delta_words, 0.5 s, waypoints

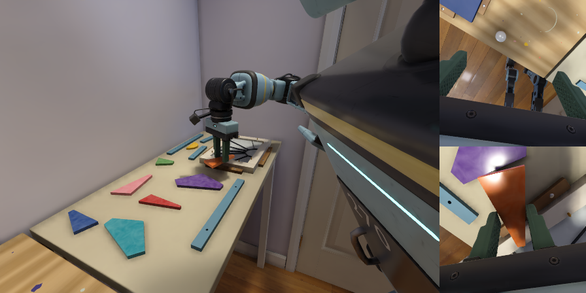R 2 269 582, 0 100 -1, -58 1 81, 33. L -218 65 5, 0 100 0, 9 0 100, 110. Base. Camera 336, 0 37 93, 100 1 0

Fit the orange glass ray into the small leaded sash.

R right 32 up 1 away 122 cw 41 close 5 L right 0 B500500500
